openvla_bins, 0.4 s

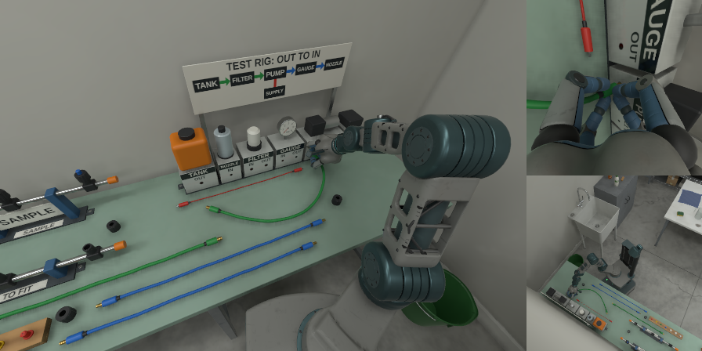R 209 -85 864, -23 7 97, 47 -86 17, 14, tips 0 -23 155, 9 0 150, 0 10 150, -21 0 155. Base. Head -4 47. Camera 634, 0 -68 -73

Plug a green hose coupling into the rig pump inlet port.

123 121 134 129 128 128 0 128 134 124 121 128 123 128 122 123 135 128 122 128 128 128 128 128
